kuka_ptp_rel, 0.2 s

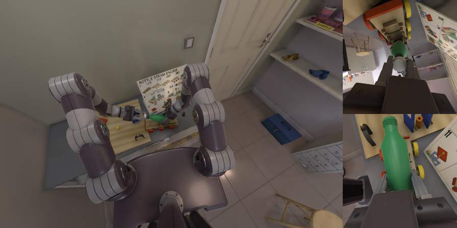R joints -2 58 6 109 -96 -42 12, 428 -29 92, 1 67 -75, 100 -2 0, 49. L joints 14 58 -8 117 -110 -57 165, 432 98 168, 3 -80 -59, 87 -27 41, 31. Torso joints 794. Base. Camera 11 -13 834, 51 -10 -85, -19 -98 0

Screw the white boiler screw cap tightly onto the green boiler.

R: GRIP(43.4)
L: PTP_REL {A1 -0.06, A2 0.10, A3 0.07, A4 -0.03, A5 0.13, A6 0.06, A7 -0.14}
L: GRIP(25.2)
